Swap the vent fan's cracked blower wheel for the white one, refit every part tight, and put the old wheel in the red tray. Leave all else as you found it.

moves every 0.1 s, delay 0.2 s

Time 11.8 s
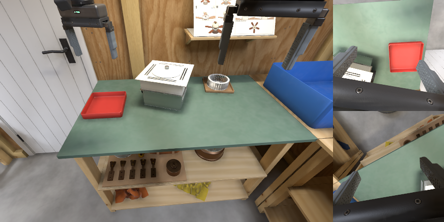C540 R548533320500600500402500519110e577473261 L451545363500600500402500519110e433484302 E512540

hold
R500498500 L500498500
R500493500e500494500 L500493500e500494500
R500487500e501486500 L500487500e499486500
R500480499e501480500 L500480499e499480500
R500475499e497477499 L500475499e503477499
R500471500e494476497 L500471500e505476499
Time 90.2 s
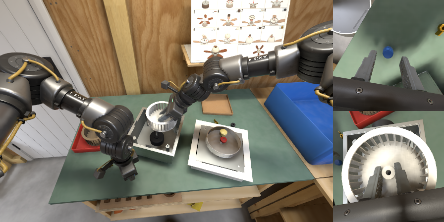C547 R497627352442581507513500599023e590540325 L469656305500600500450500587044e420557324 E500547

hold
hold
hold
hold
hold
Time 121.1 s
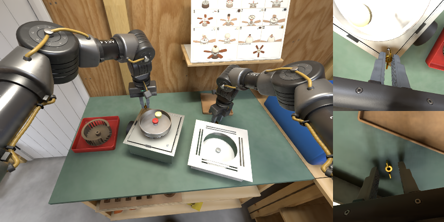C547 R572663378500600500587500550036e590562326 L480629371500600500401500485013e443541326 E500547

hold
hold
hold
R500498499
R499487499500499500500
R497474498500497500500
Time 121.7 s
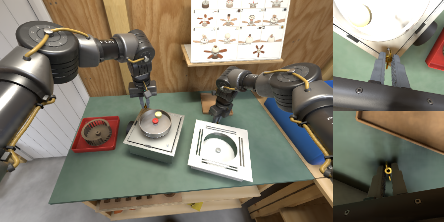C547 R572664378500600500587500550013e589564326 L480629371500600500401500486013e443541326 E500547

R491461493500490500500
R483455486500481500500
R475456480500472500500
R468463475499465500500
R463472471499459500500
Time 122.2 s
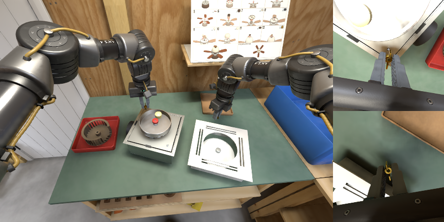C547 R567648374500600501576499565013e594552325 L480629371500600500401500485013e443541326 E500547

R459479469499455500500
R457484468499453500500
R457486467499452500500
R457486467500452500500
R457486467500452501500
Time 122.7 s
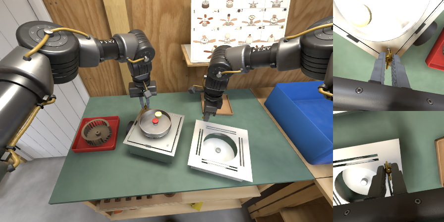C547 R548636359500600500512500599013e590537324 L480629371500600500401500485013e443541326 E500547

R457485467499452500500e470476497
R457486467499453500500
R457486466499452500500
R457487467500453500500
R457489467500452500500
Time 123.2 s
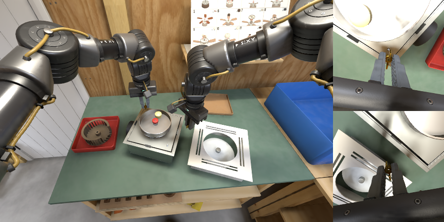C547 R527629342500600500434500575013e576525323 L480629371500600500401500485013e443541326 E500547

R459493468500454500500
R469504475499465500500
R479513484499477500500
R490513493500489501500
R497506498500496501500
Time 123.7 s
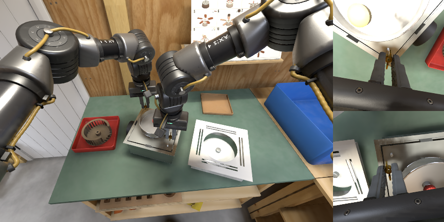C547 R508626327501600500401501511013e559519320 L480628372500600500401500485013e443541326 E500547

hold
hold
hold
hold
hold
